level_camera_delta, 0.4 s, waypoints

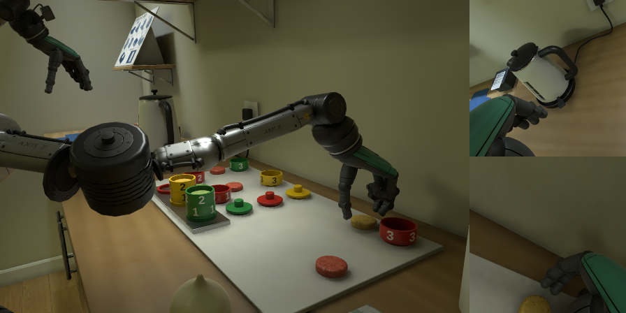R 233 265 619, 0 100 -1, 96 1 29, 54, tips 15 12 124, 24 81 125, 7 81 125, -10 40 66, -21 39 59. L -445 33 965, 0 100 0, -51 0 -86, 96, tips 15 12 123, 21 -106 124, 4 -106 125, -13 -107 122, -28 -104 102. Base. Camera 305, -1 24 97, 100 4 0

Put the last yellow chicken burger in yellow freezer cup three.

R500516499500500500487t500507500i500492500m500492500r500500499l500500500 L500500500 B500500500
